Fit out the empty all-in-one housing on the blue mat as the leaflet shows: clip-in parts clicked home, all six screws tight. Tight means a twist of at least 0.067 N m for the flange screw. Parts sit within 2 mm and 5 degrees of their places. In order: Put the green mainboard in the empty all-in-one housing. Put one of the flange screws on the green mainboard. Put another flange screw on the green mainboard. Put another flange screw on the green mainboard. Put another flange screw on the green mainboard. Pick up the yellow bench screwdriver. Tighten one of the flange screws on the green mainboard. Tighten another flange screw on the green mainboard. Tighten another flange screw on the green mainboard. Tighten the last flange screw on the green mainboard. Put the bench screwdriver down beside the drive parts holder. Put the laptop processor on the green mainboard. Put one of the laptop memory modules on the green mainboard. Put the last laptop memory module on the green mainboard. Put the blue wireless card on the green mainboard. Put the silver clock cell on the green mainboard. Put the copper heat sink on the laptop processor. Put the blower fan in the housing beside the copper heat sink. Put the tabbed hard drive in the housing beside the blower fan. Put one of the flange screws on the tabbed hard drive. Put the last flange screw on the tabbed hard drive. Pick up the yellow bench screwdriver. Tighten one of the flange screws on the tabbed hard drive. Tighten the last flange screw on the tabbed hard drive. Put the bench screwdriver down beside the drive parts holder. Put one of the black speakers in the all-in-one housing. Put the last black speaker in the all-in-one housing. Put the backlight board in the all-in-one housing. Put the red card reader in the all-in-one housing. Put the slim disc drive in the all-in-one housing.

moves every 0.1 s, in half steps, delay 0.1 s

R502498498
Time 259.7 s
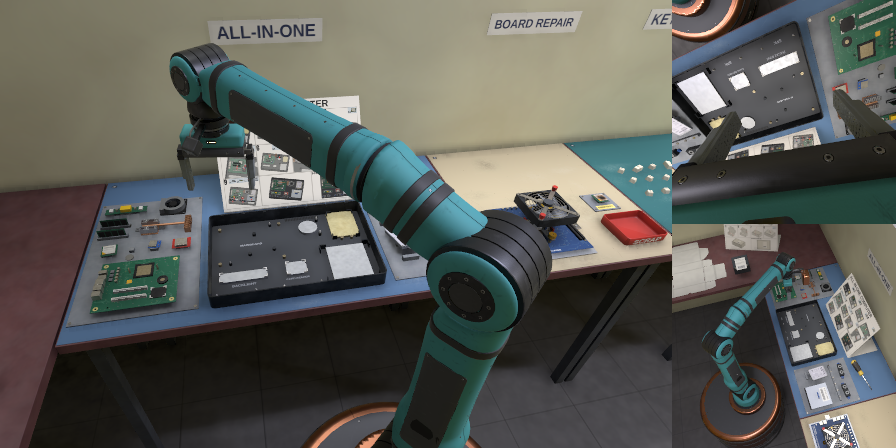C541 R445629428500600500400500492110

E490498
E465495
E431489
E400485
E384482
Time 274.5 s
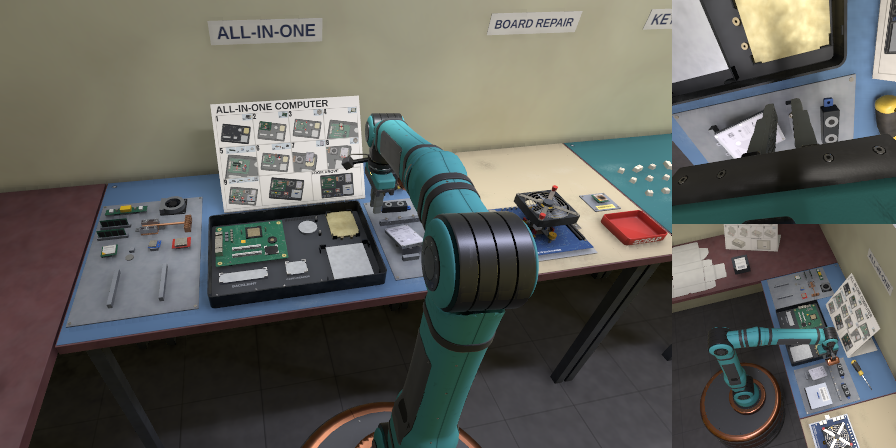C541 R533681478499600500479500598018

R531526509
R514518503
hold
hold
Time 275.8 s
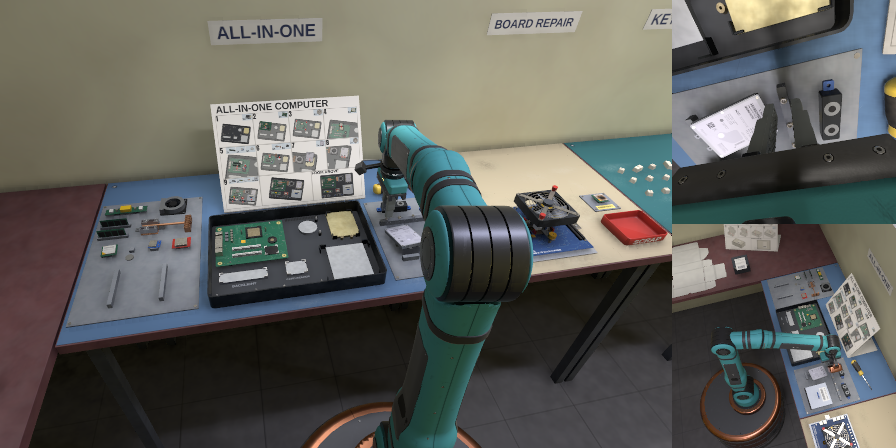C541 R540686481500600500479500598018

R500520498
R500522498
R500522498
R500518498
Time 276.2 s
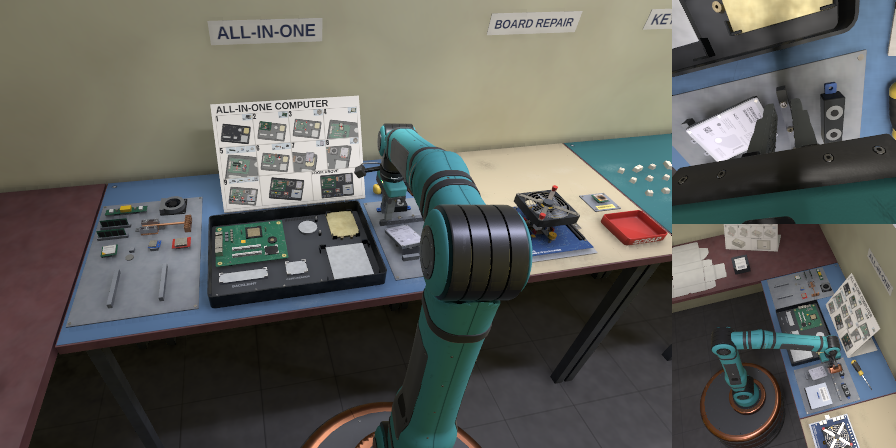C541 R540689481500600500479500598018

R500514498
R500510498
hold
hold
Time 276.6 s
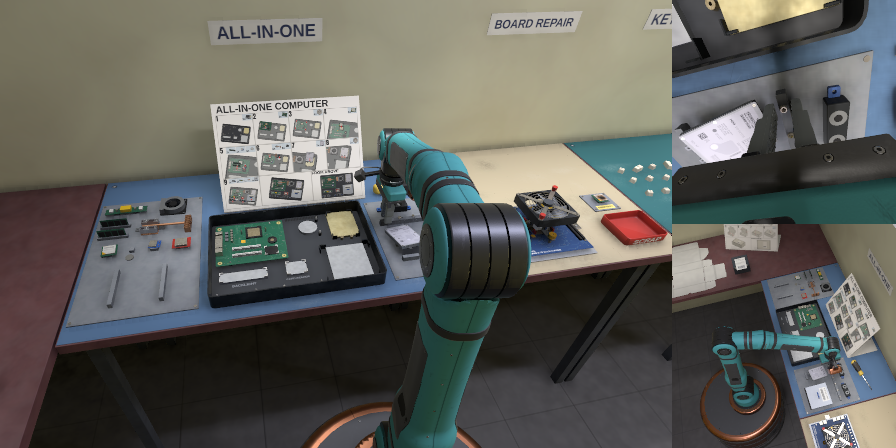C541 R540691481500600500479500598018

hold
R500498498500500500496
hold
R500498498500500500496
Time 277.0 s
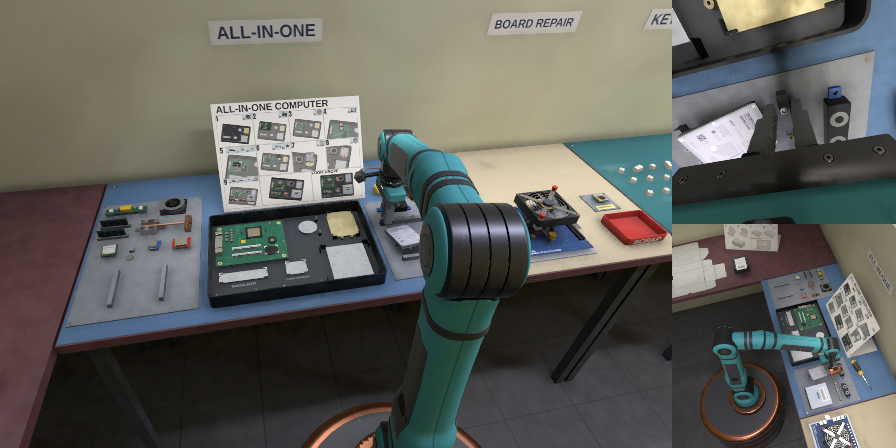C541 R540692481500600500479500598014

hold
R498498498500500500497
hold
hold
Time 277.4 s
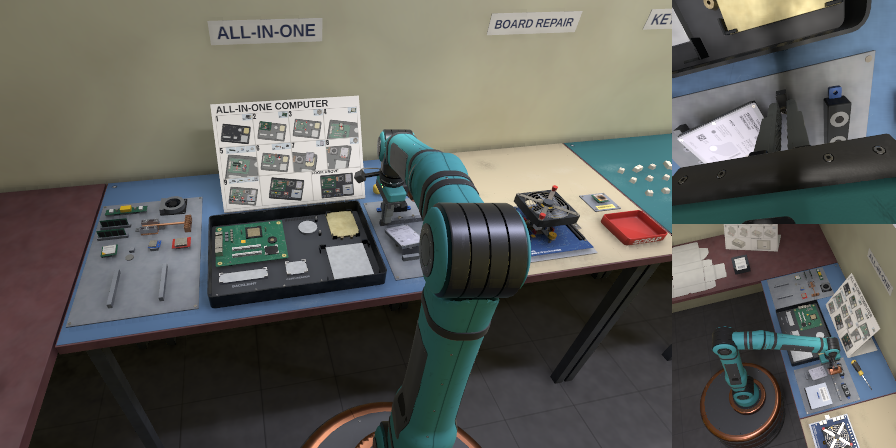C541 R540692481500600500479500598008

hold
R500498498500500500497
hold
hold
R500482500
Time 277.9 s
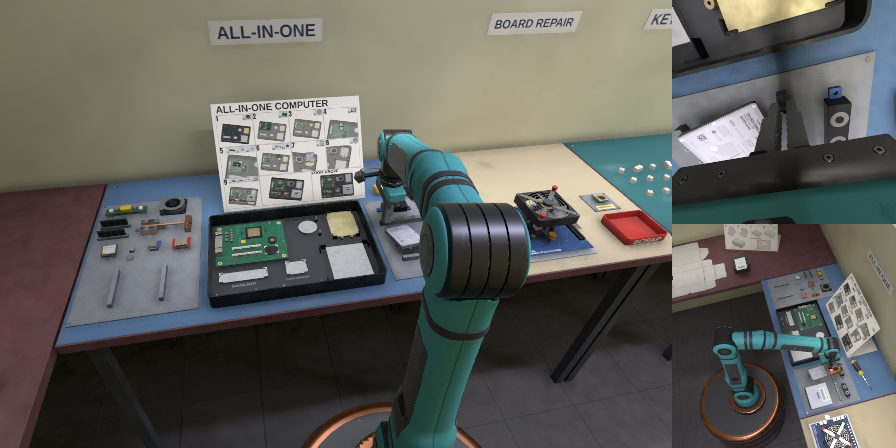C541 R540692481500600500479500598008

R498464500
R494442499
R484430497
R454434496
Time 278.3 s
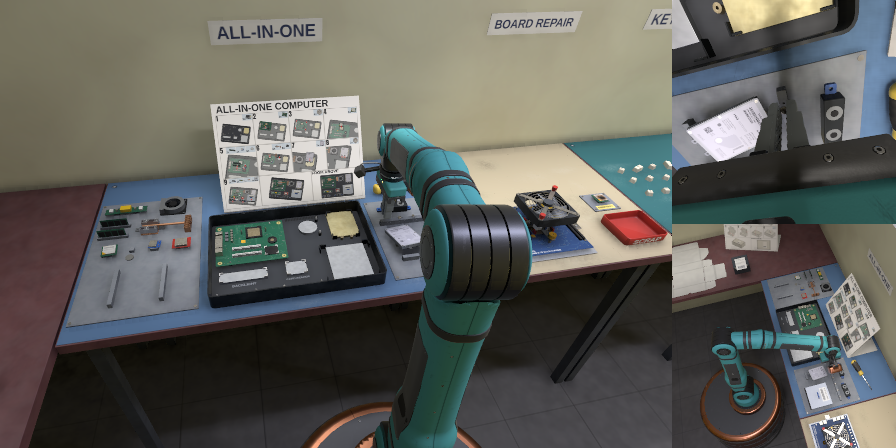C541 R540687481500600500479500598008

R422448493
R389466492
R367480492
R357490491
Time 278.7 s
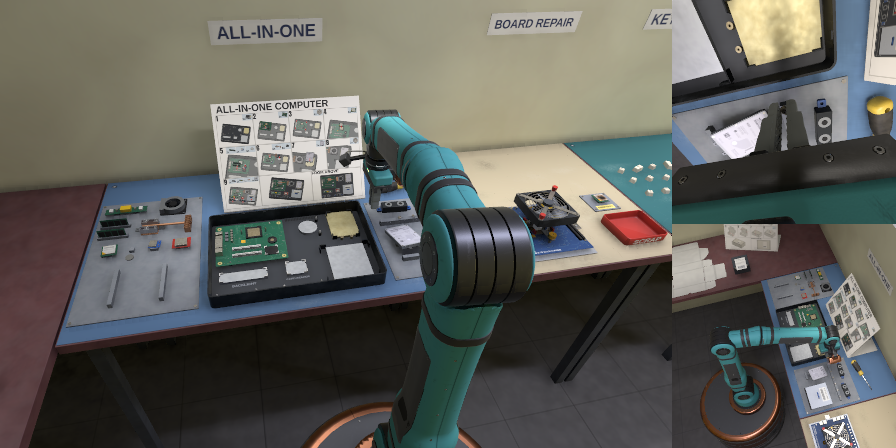C541 R528679480500600500479500598008

R353494491
R351498490500500502500
R351498490
R349498490
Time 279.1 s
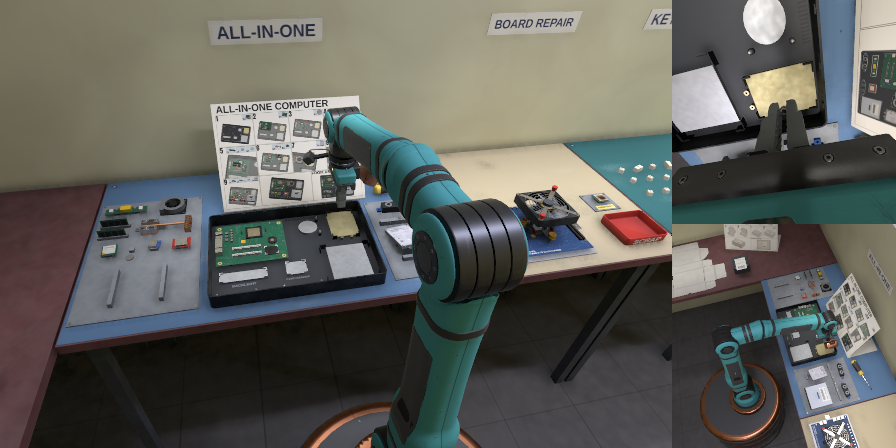C541 R505678479501600500479500598008

R351498490
R353502489
R359508490
R377518492
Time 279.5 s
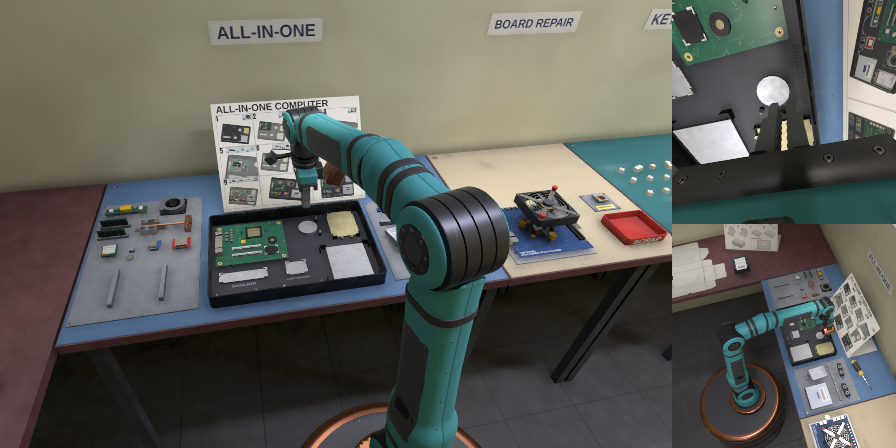C541 R481678478501600500479500598008

R397532492
R433544496
R464554496
R486550497
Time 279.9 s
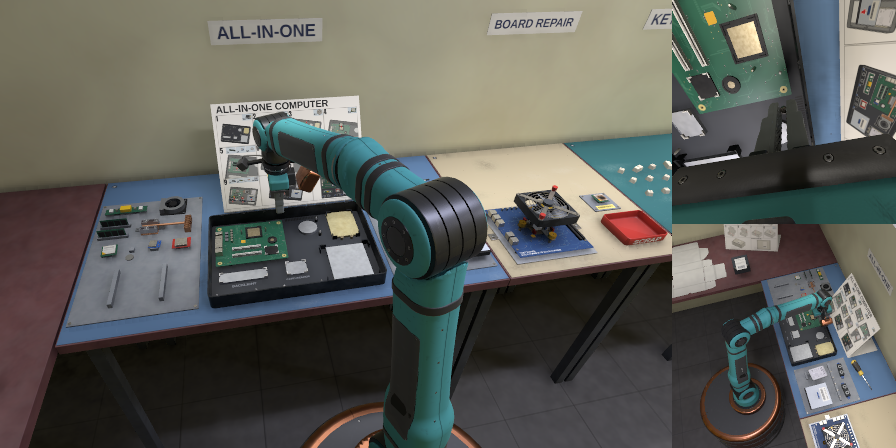C541 R466684477500600500479500598008

R497540497
hold
hold
hold
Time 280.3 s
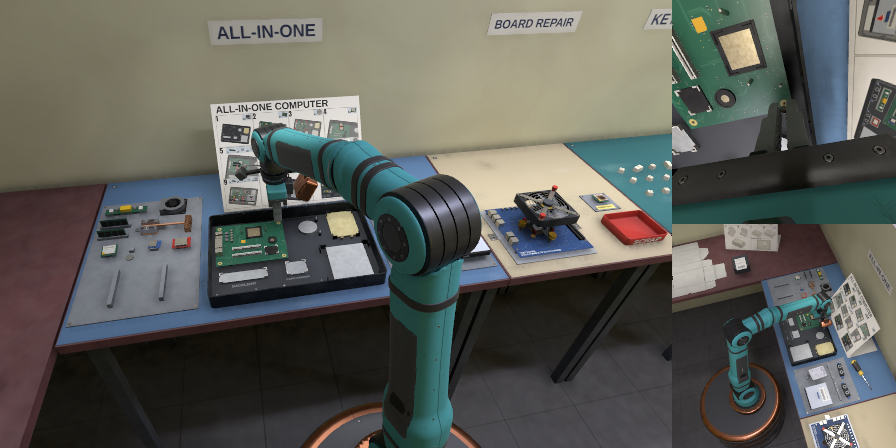C541 R465690476500600500479500598008

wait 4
R504498499
hold
hold
hold
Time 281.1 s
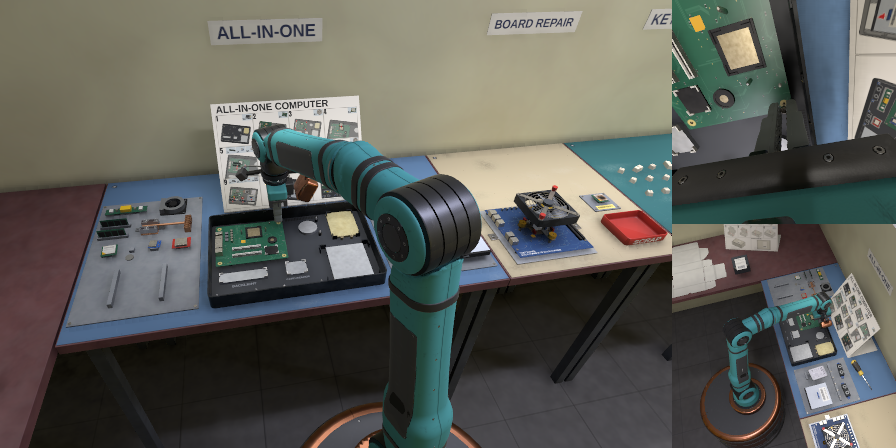C541 R465690476500600500479500598008

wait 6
R502500498
R502502498
R502506498
R502506500
R500506498
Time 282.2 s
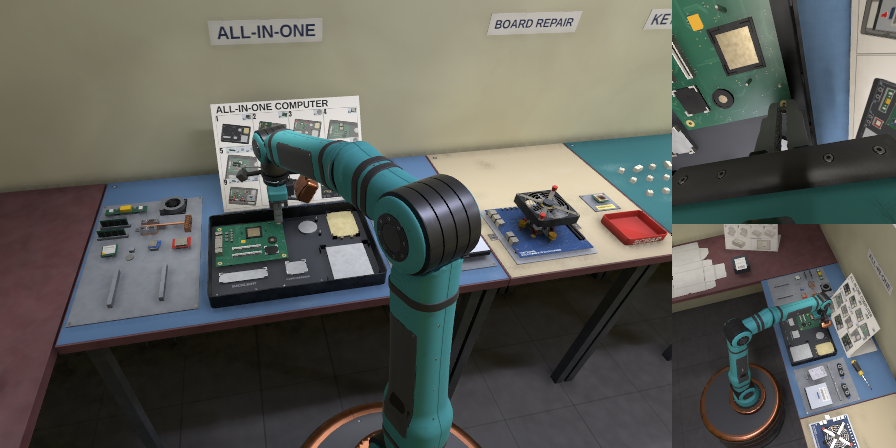C541 R465691477500600500479500598008

R500506498
R500506498
R502506498
R502506498
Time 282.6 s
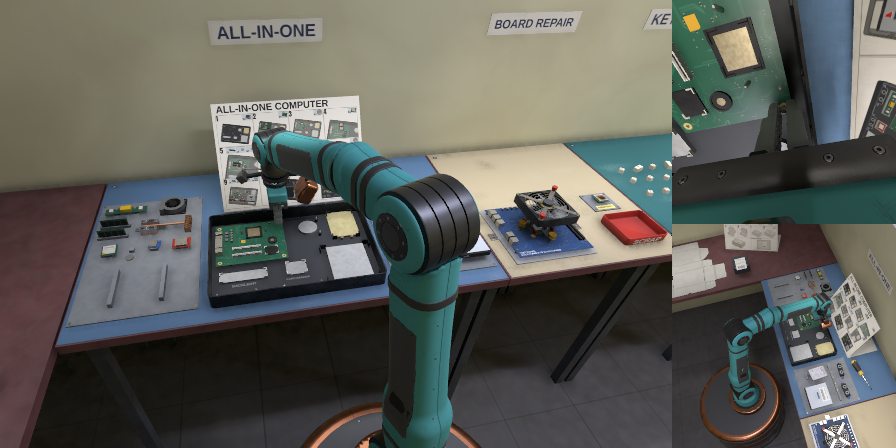C541 R465693477500600500479500598008

R502504498
hold
R502506498
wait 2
R502498498
R502492498
R502490498
hold
R502494498
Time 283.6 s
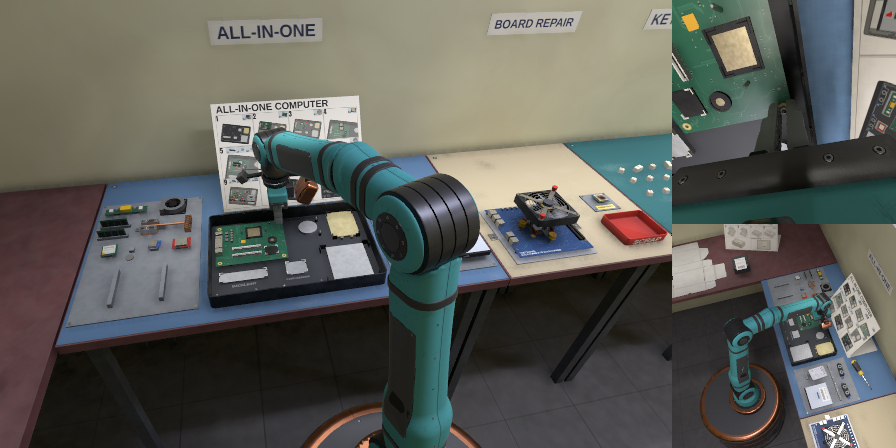C541 R465692477500600500479500598008

R502500498
R502504498
R502506498
R502506498
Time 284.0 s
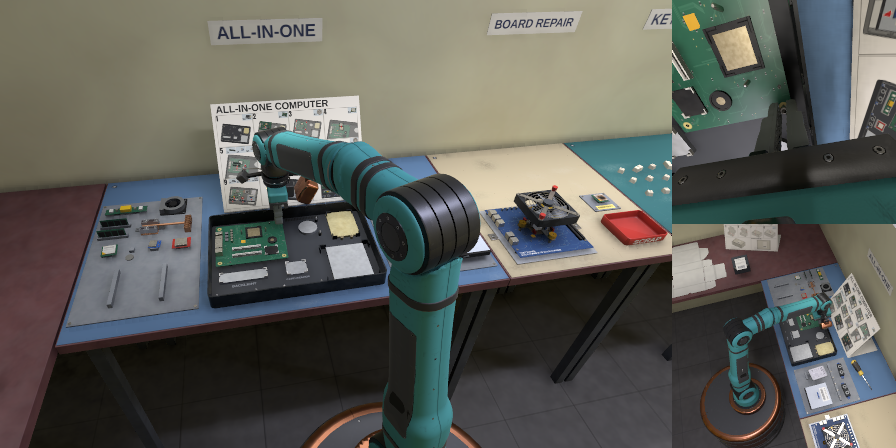C541 R465692477500600500479500598008

R502504498
R502502498
hold
hold
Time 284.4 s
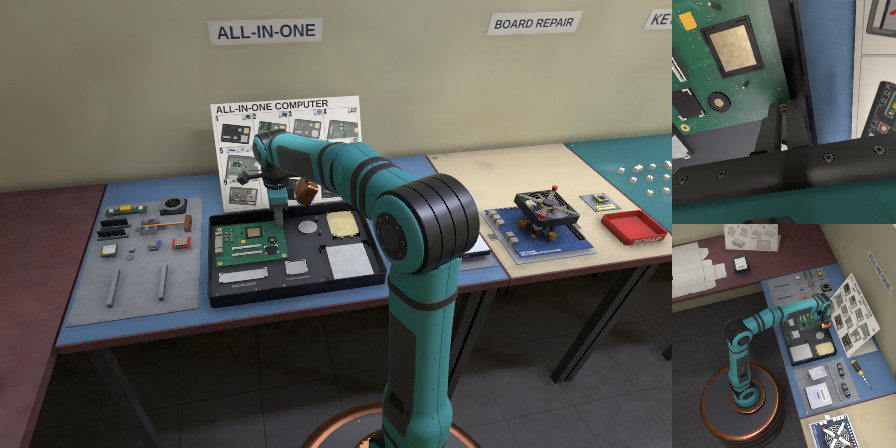C541 R465694477500600500479500598008

hold
R500498498500500500506
hold
hold
R502498498
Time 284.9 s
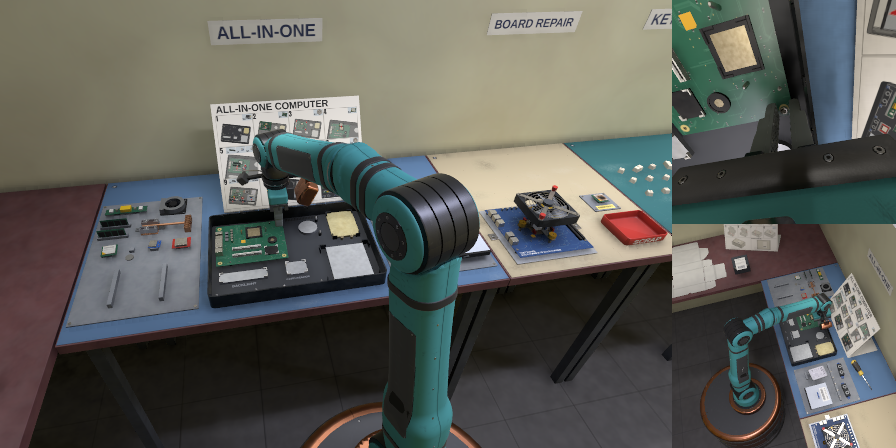C541 R465694477500600500479500598014

R502488498
R502472498
R504452499
R510432500
R531428500500500500504
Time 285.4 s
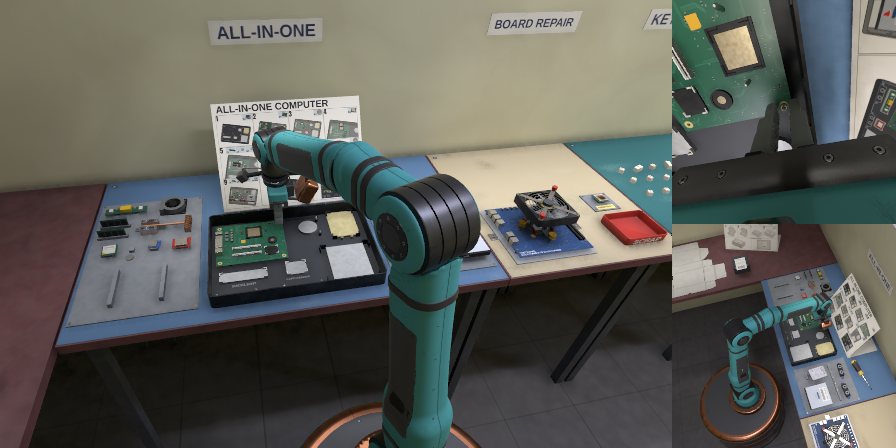C541 R465691477500600500479500598014

R565438504
R599456505
R627472507
R641486508
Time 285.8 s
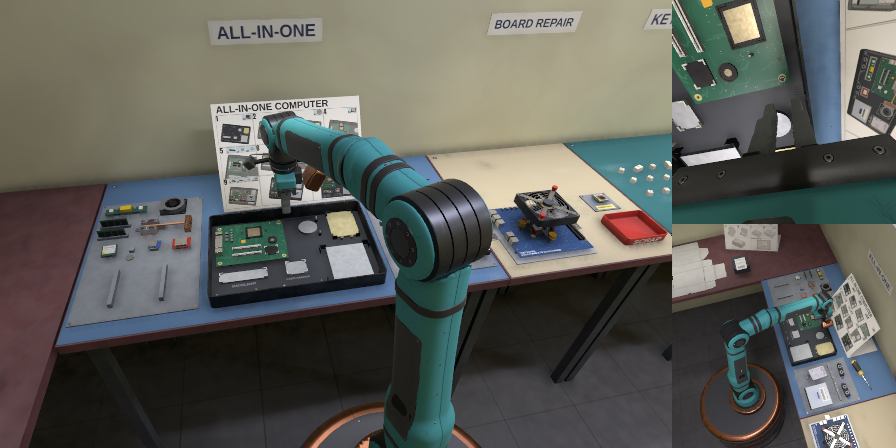C541 R473681477500600500479500598018

R650492508
R654496509
R654496509
R654498509
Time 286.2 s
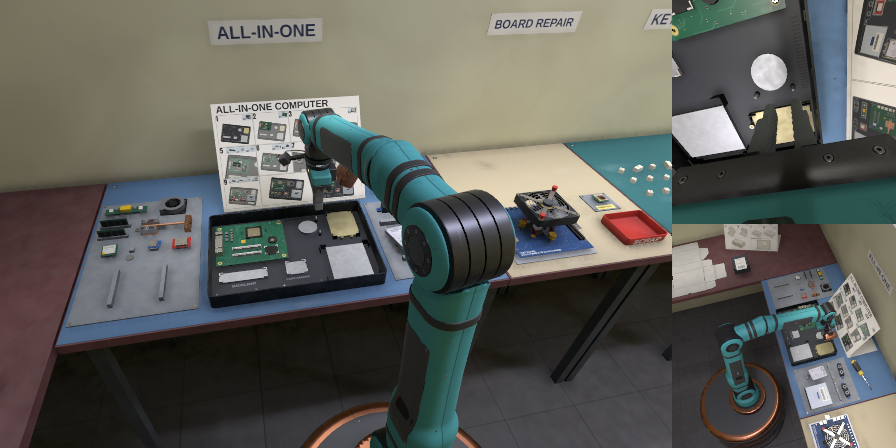C541 R495680479499600499479500598018

R654498509
R653498511
R654498509
R647502509
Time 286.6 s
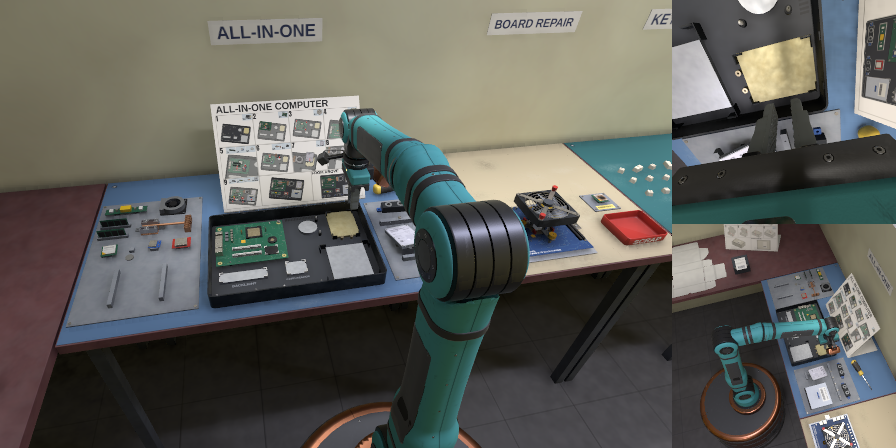C541 R519679481499600499479500598018

R638506507
R619514507
R597522505
R571528503
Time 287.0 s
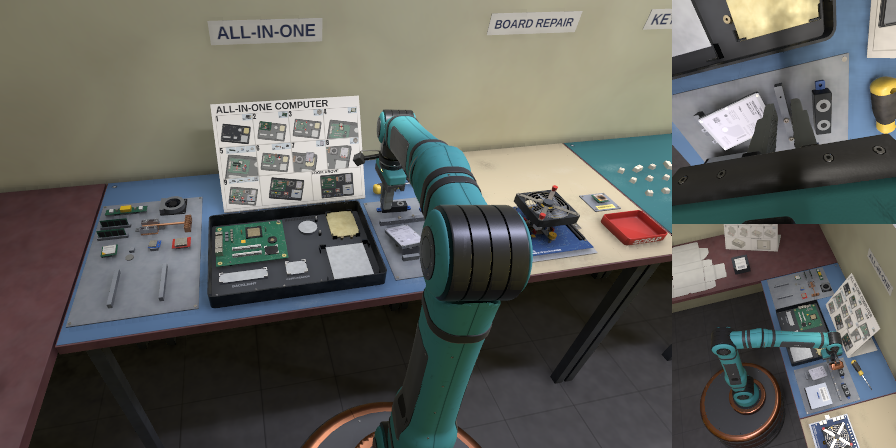C541 R541680482499600499479500598018

R543528501
R520522500
hold
R502506498
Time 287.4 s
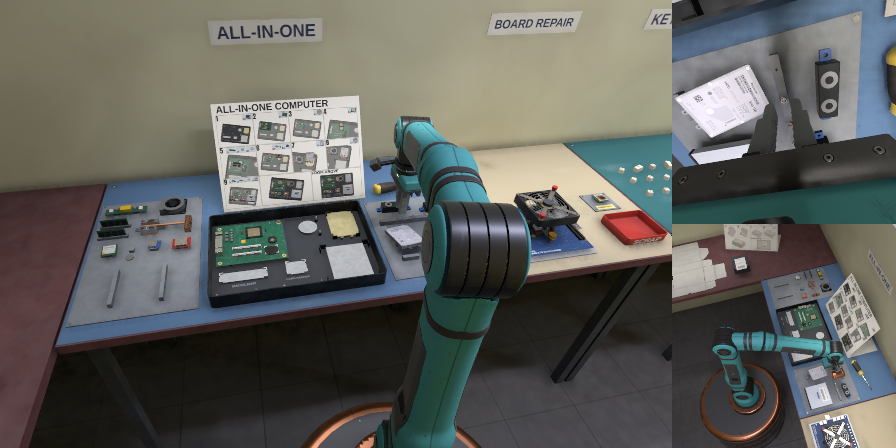C541 R550685483500600499479500598018

hold
hold
hold
hold
hold
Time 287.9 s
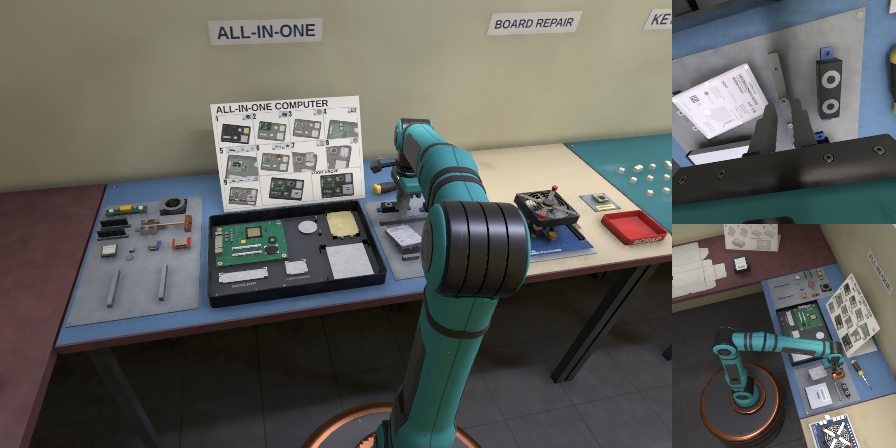C541 R550686483500600500479500598018

hold
R498498498
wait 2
R498504498
R498510498
R498518498
R500522498
R500522498
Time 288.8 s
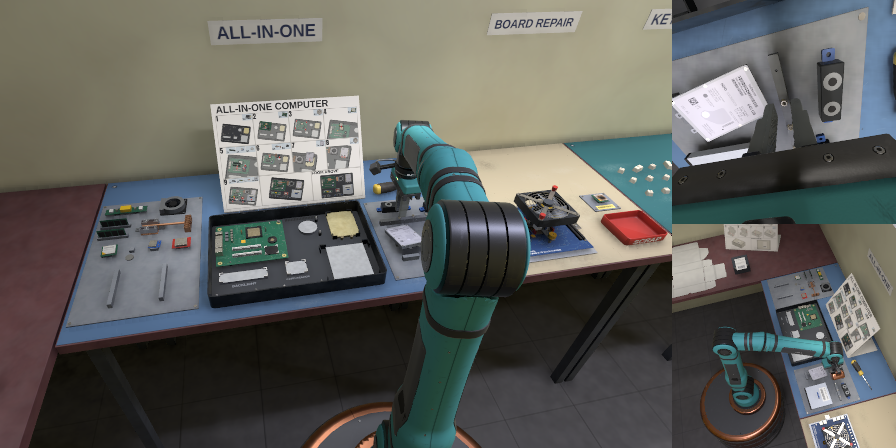C541 R550687483500600499479500598018

R500520498
R500514498
R500510498
hold
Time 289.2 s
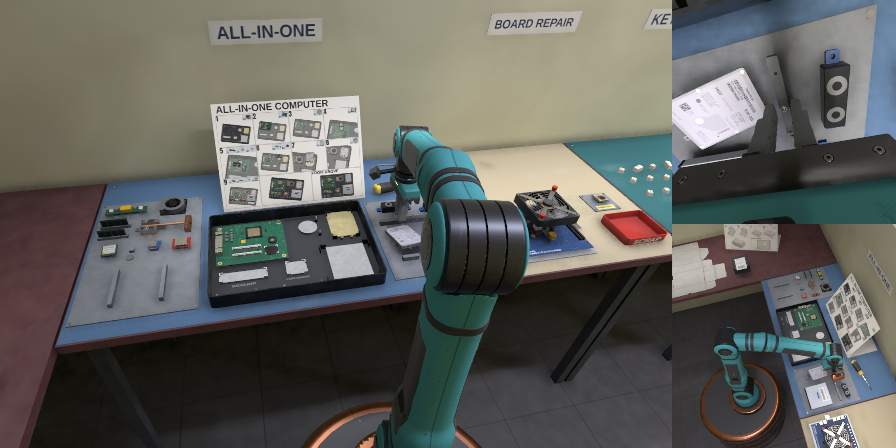C541 R550691483500600499479501598018

hold
hold
R498498498502500500496
hold
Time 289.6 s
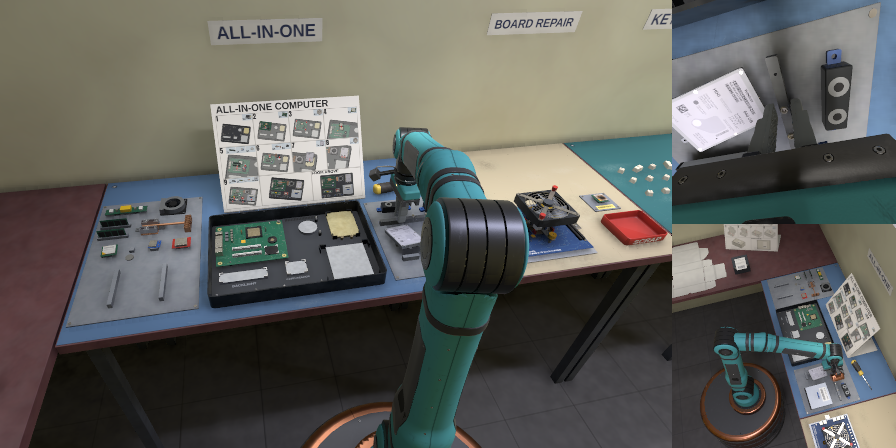C541 R550692483500600500479500598018

R498498498500500500496
R500498500500500500500
R500498500500500500497
hold
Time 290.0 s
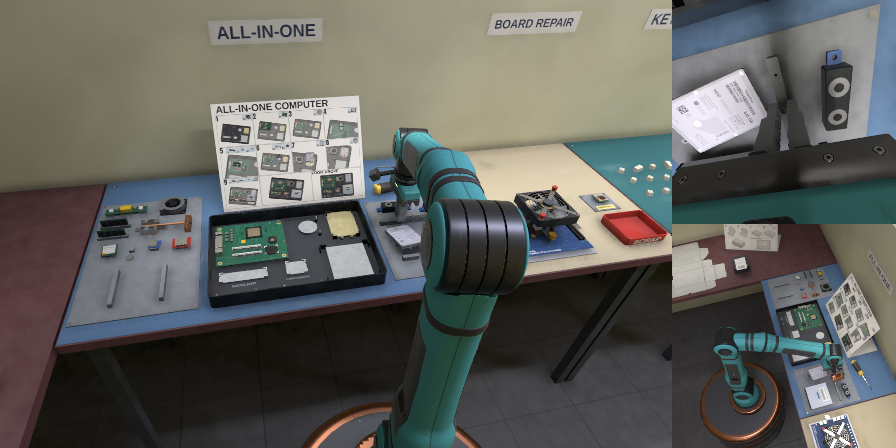C541 R550692483500600500479500598010

hold
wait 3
R500482498
R498464498
R495440495
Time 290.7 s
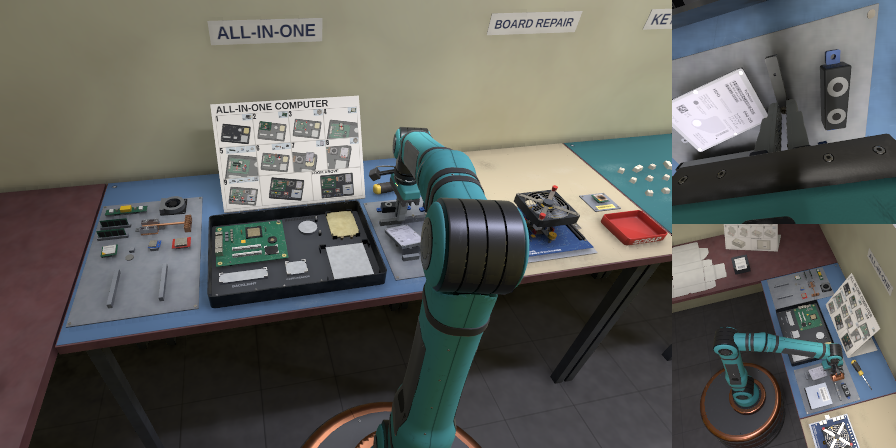C541 R550691483500600500479500598008

R486428491
R460434477
R430446464
R398468449
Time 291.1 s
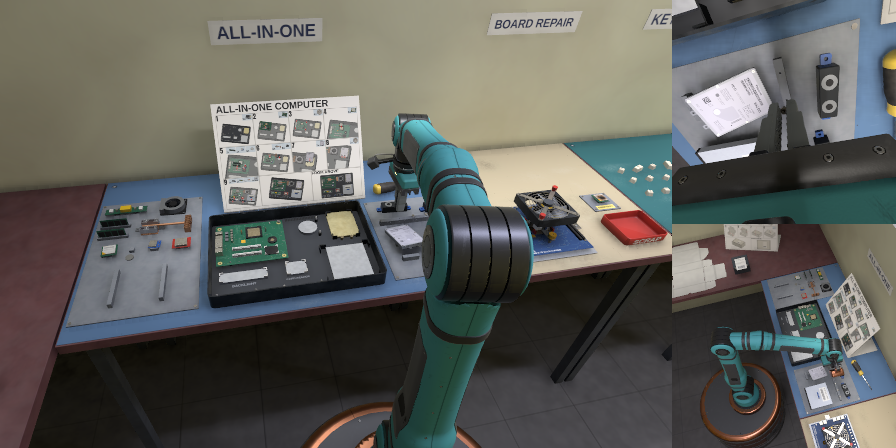C541 R547681481500600500479500598008

R380480441
R371490435
R367496434
R367498432
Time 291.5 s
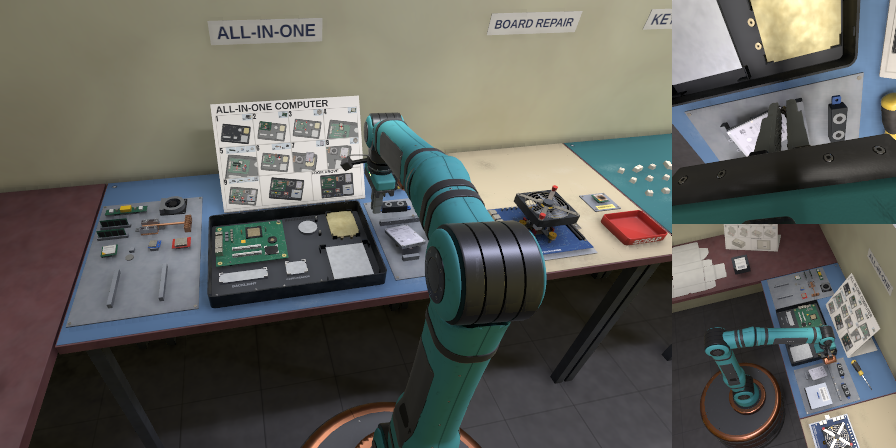C541 R528678472500600500479500598008

R367500432
R365498432
R365498432
R365500432
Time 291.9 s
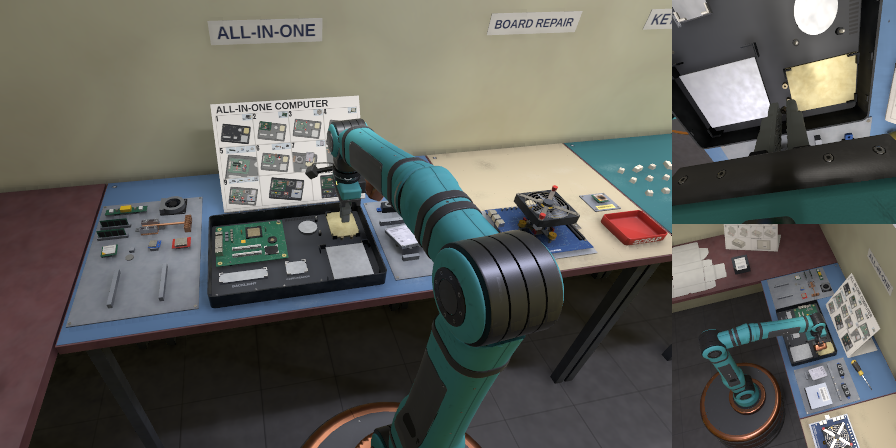C541 R508678462501600500479500598008

R365500432
R369502435
R372506438
R389518445
